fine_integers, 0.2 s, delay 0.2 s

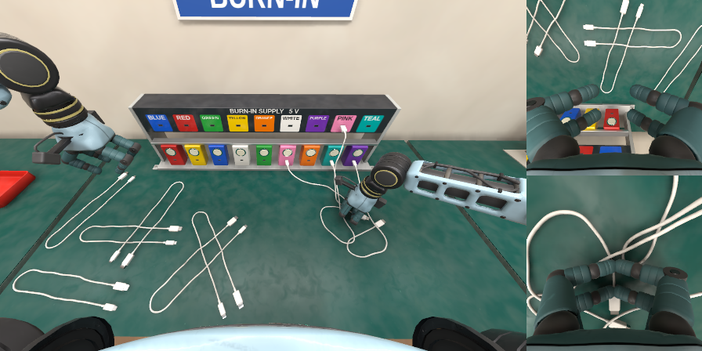R 413 -279 -5, 6 8 -100, 84 -55 0, 0, tips 19 -4 110, 19 7 111, -19 6 108, -19 -6 108. L 407 345 213, 0 0 -100, 0 100 0, 33, tips 19 25 110, 19 -25 110, -19 -25 110, -19 25 110. Base. Head 0 50. Camera 130 1 522, 64 0 -77, 0 -100 0
41350,-27874,-484,-27219,-14684,-1362,0,1857,-410,11022,1857,717,11075,-1857,566,10815,-1857,-593,10808,40663,34535,21260,25,-31399,18,3325,1857,2490,10961,1857,-2455,10963,-1857,-2455,10964,-1857,2460,10961,0,0,0,7,8741

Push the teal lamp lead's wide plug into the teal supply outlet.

41343,-27893,-542,-27209,-14678,-1383,825,1857,-1168,10915,1857,1231,10947,-1857,1322,10910,-1857,-1299,10903,40669,34513,21265,25,-31400,22,3355,1857,2473,10998,1857,-2481,10975,-1857,-2481,10975,-1857,2487,10972,-3,18,-3,-5,8733
